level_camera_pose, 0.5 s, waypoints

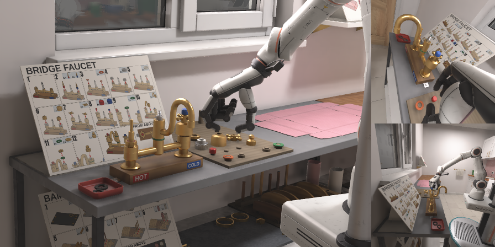R 139 472 1674, -2 100 -10, -100 -1 7, 23, tips 24 36 155, 24 98 157, 9 62 106, -14 57 94, -30 55 84. Base. Camera 559, 1 26 97, 100 -4 0
R535618669498600490400499507023t500500500i500500500m500500500r500500500l500500500 B500500500

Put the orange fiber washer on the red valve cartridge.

R536621668499600490400500507023t500499500i500499500
